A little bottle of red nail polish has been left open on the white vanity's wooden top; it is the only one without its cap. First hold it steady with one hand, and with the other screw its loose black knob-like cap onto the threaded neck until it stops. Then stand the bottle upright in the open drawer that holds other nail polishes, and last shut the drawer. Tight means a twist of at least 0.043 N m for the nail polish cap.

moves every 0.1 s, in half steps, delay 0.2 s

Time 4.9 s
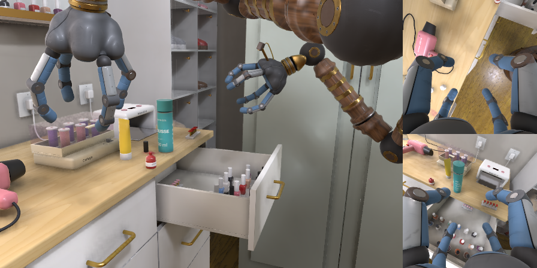C514 R527537536412547508534548581113t500428679i561500679m500561679r439500679e658575505 L442527405480595526567494574111t500571679i560500679m500440679r440500679e522466463

R460516440494504526500t500512500i487500500m500487500r513500500e463564387 L517532579502466490500t500488500i487500500m500513500r513500500
R462514441494506526500t500513500i489500500m500489500r511500500e460556383 L516532574500468489500t500487500i487500500m500513500r513500500
R464514441493506523500t500513499i494500499m500494499r506500499e464548385 L514530569499470491500t500487500i487500500m500513500r513500500
R466514447494504519500t500513499i496500499m500496499r504500499e461538386 L513526562499474493500t500487500i487500500m500513500r513500500
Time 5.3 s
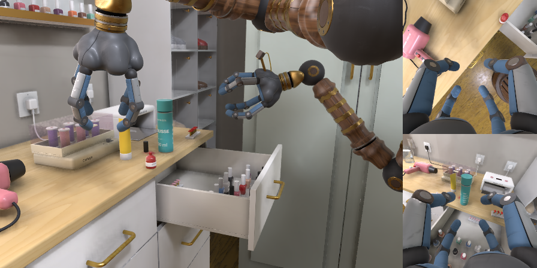C514 R518540523405530510526558577084t500443679i546500679m500546679r454500679e650590482 L446534423482596521545489588081t500556679i545500679m500455679r455500679e541475467

R473512456495504517500t500503499i494500498m500494498r506500498e456528388 L512522555499478493500t500487500i487500500m500513500r513500500
R475510461496504516500t500510496i481500493m500481493r519500493e450520388 L510520548499480493500t500487499i488500499m500512499r512500499
R475508461496504514500t500503500i500500501m500500501r500500501 L509518545498480495500t500487499i493500499m500507499r507500499
R473512460496502516500t500502501i505500502m500505502r495500502e441502377 L511520552499476493500t500487499i496500499m500504499r504500499
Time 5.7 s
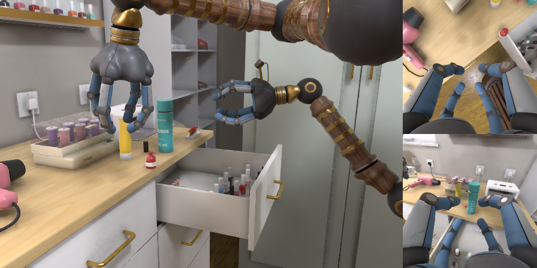C514 R511542514402516512520565574064t500455678i539500678m500539678r461500678e640599456 L449540437484597516527489596049t500539679i530500680m500470680r470500680e554481468

R470518459496504516500t500500503e452496382 L514526560499474493500t500495498i490500496m500510496r510500496
R469526461496504514500t500501501 L514528569497470492500t500500501i499500500m500501500r501500500
R470530472495502511500 L516528576496468490500t500499500i499500500m500501500r501500500
R472536484497502507500 L515530578496468490500t500488495i487500493m500513493r513500493e513512499
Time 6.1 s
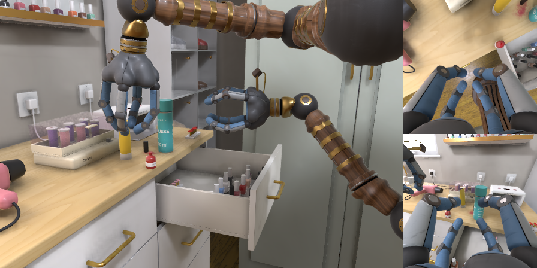C514 R504545505401505514514569571061t500459679i539500679m500539679r461500679e627600429 L452546449487599511507490599028t500526677i521500677m500479677r479500677e561485468

R474540494e496494474 L517532577498466490500t500498500i502500501m500498501r498500501e509510499
R479536498 L516530576498466490500t500499500i497500499m500503499r503500499e503512499
R483532499500500500500 L515530573498468490500t500494497i491500495m500509495r509500495e496512500
R487526499 L514528565498472490500t500500501i501500500m500499500r499500500e491510501
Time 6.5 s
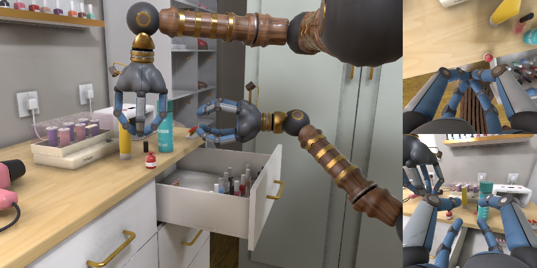C514 R498554503401500516511571570061t500460679i540500679m500540679r460500679e623598416 L456552466493600504480495598019t500522676i517500676m500483676r483500676e565489467

R492514499 L512520553499476493500t500503503i508500504m500492504r492500504e488504502
R496506498 L508514538500482496500t500506504
L505508524501490498500
L503502512501494498500
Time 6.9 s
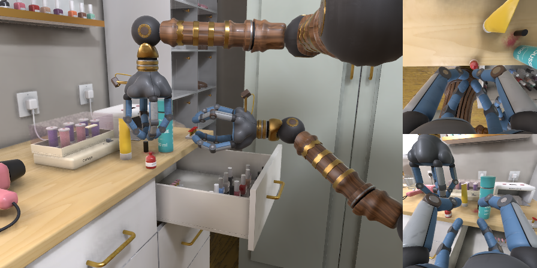C514 R495559503401500515511571570061t500460679i540500679m500540679r460500679e623598415 L459559480499600500461500592022t500523678i519500677m500481677r481500677e564491467

hold
Li501500500
hold
hold
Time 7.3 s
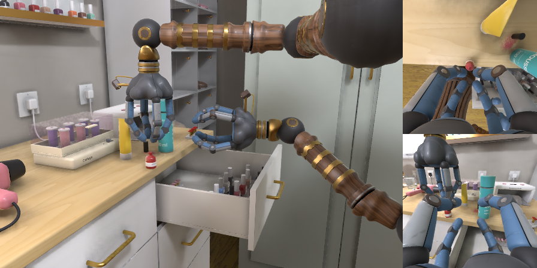C514 R495559503401500516511571570061t500460679i540500679m500540679r460500679e623599416 L460559483500600499457501590028t500524679i523500679m500477679r477500679e563491467

hold
hold
R502498496 L502498496
R502496494
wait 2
Lt500499500i499500500m500501500r501500500
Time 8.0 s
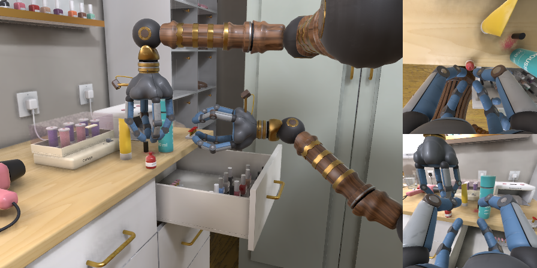C514 R495559503401500516511571570061t500460679i540500679m500540679r460500679e623599416 L460559483500600499457500590028t500524679i524500679m500477679r477500679e563491467

L499506497t500498499i497500499m500503499r503500499
L496516498t500494497i492500496m500508496r508500496
L496530498t500498499i497500499m500503499r503500499
L496540498t500496498i494500497m500506497r506500497
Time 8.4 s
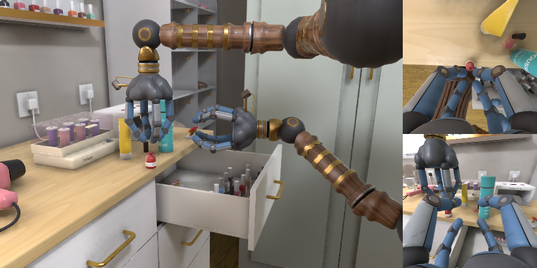C514 R495558503401500516511571570061t500460679i540500679m500540679r460500679e623599415 L460561483500600499457500590025t500523679i522500679m500478679r478500679e563492467

L496538498t500494498i492500496m500509496r509500496
L499530497502500501500t500493497i490500495m500510495r510500495e494514500
L502522496t500504502i506500503m500493503r493500503e498508499
L502512496t500507504i509500505
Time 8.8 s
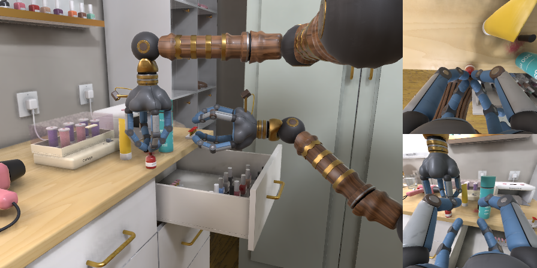C514 R495558503401500516511571570061t500460679i540500679m500540679r460500679e623599416 L459569483500600499457501590010t500516676i514500674m500487675r487500675e562496467

L501504498
Lt500502501m500496502
L501500498t500497500i499500501m500501501r501500501
Lt500494500i496500501m500504501r504500501
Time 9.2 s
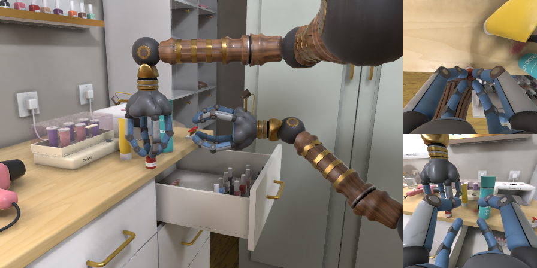C514 R495558503401500516511571570061t500460679i540500679m500540679r460500679e623598415 L459571483500600500457500590023t500522679i521500678m500479678r479500678e562497467

Li495500500m500505500
Lt500495500i494500500m500506500r505500500
Lt500495500i494500500m500506500r506500500
Lt500495500i494500500m500506500r506500500
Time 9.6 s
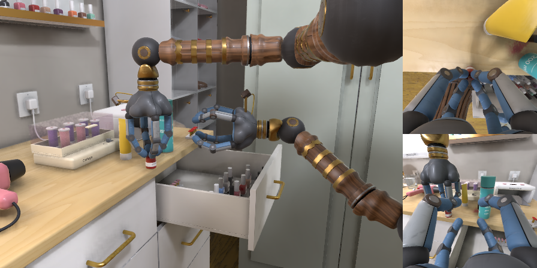C514 R495558503401500516511571570061t500460679i540500679m500540679r460500679e623598415 L459572483500600500457500590015t500516679i518500679m500482679r482500679e563498467

Lt500494499i493500499m500506499r506500499
Lt500499499i493500499m500501499r502500499
Lt500497498i495500497m500505497r505500497
Lt500493496i490500494m500510494r510500494
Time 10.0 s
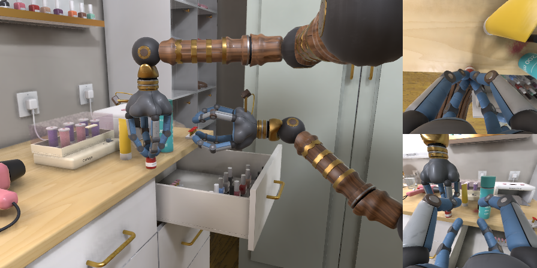C514 R495558503401500516511571570061t500460679i540500679m500540679r460500679e623598415 L459571483500600500457500590006t500512680i513500680m500486680r486500680e563498467

Lt500489494i486500491m500515492r516500491
Lt500492496i488500493m500512494r513500493
Lt500491495i487500492m500513493r514500492
Lt500490494i486500491m500514492r515500491
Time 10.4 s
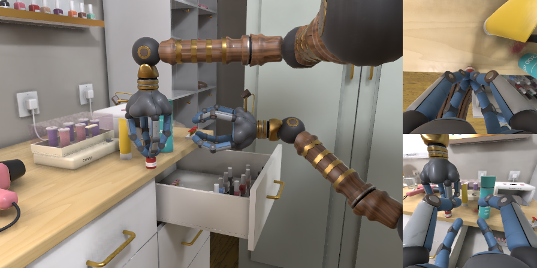C514 R495558503401500516511571570061t500460679i540500679m500540679r460500679e623598415 L459571483500600500457500590004t500511679i511500679m500488679r487500679e563498467

Lt500489494i484500490m500516491r517500490
hold
hold
L501494498i485500491
